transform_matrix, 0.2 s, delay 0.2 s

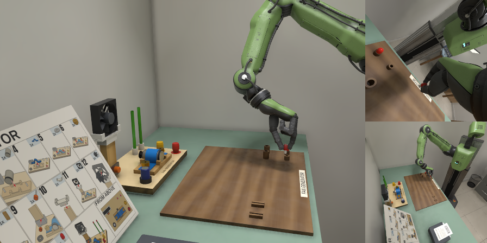R 348 -206 90, 11 39 -91, -89 45 9, 0, tips 16 37 125, 16 59 125, 7 45 63, -10 43 55. Base. Camera 864 621 428, -24 -93 -27, -97 26 -3
matrix: -0.445 -0.889 0.109 0.348 -0.803 0.450 0.390 -0.206 -0.396 0.087 -0.914 0.090; gripper: 0.000; thumb: 0.016 0.037 0.125; index: 0.016 0.059 0.125; middle: 0.007 0.045 0.063; ring: -0.010 0.043 0.055
base: 0.000 0.000 0.000

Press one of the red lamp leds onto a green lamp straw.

matrix: -0.445 -0.889 0.109 0.348 -0.803 0.450 0.390 -0.206 -0.396 0.086 -0.914 0.090; thumb: 0.018 0.054 0.118; index: 0.019 0.043 0.120; middle: 0.007 0.045 0.062; ring: -0.010 0.043 0.056
base: 0.000 0.000 0.182
